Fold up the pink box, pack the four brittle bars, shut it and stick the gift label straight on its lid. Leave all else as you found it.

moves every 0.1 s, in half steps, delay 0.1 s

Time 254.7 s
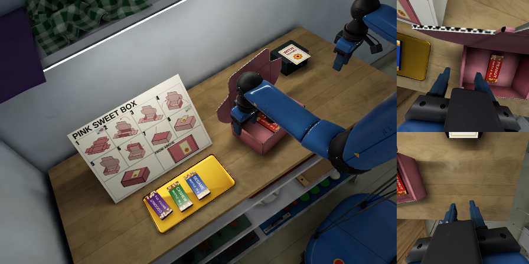C551 R593695456490599510574500568032e652651392 L500707405489598514579500561059e559648336

L408518427500506502500
L408520427498506502500
L408520427498506500500
L406520428500506502500
L406520428500506502500
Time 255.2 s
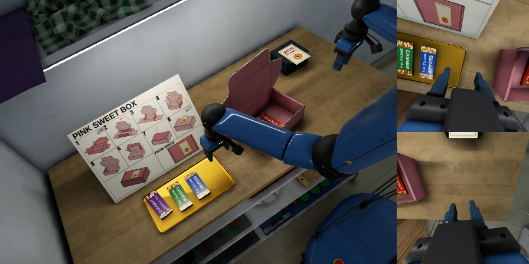C551 R593695456490599510574500568032e652651392 L475712385491599514583500556059e549646334

L408520429500506502500
L415520434500506502500
L448512459
L484502487
L500498500
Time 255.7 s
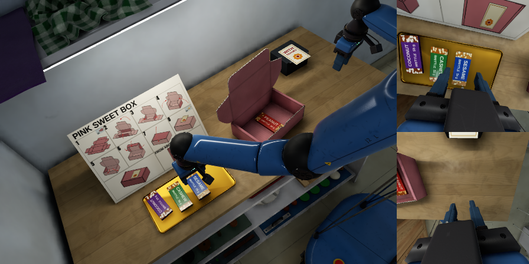C551 R593695456490599510574500568032e652651392 L455717369491598515585500552059e533639332

hold
hold
hold
L500526500
L498552500500502498500
